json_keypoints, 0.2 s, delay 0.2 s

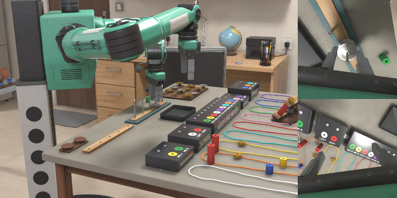R 461 -323 245, 0 0 -100, 0 100 0, 110. L 391 43 56, -1 0 -100, -35 94 0, 45. Base. Camera 156 -1776 569, 11 96 -27, 99 -12 -2
{"right": {"points": [460.9, -323.3, 364.7, 461.0, -388.3, 244.7, 461.0, -258.3, 244.6]}, "left": {"points": [391.7, 43.0, 175.9, 379.7, 73.7, 56.0, 402.3, 12.7, 55.8]}, "base": [0.0, 0.0, 0.000]}

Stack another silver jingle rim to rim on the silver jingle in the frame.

{"right": {"points": [461.0, -323.1, 364.6, 461.0, -388.1, 244.6, 461.0, -258.1, 244.6]}, "left": {"points": [391.0, 43.1, 152.1, 376.5, 80.5, 32.1, 404.3, 5.4, 32.1]}, "base": [0.1, -0.1, 0.000]}
